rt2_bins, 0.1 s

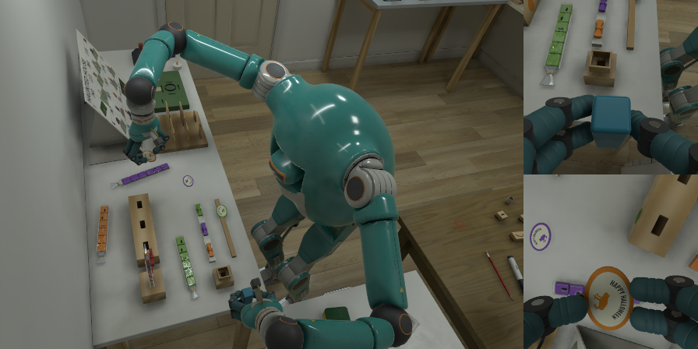R 495 -206 178, -1 -1 -100, 97 24 -1, 27, tips 0 -24 130, 12 20 131, -12 20 131. L 438 289 136, -13 -70 -71, -99 17 1, 18, tips 0 17 145, 12 -17 146, -12 -17 146. Base. Camera 714 620 1040, -42 -53 -74, -85 51 11

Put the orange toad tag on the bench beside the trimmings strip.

0 123 134 113 128 128 136 229 128 128 128 128 128 128 128 128 128 128 128 128 128 128 128 249 128 128 128 128 128 128 128 128 128 128 128 128
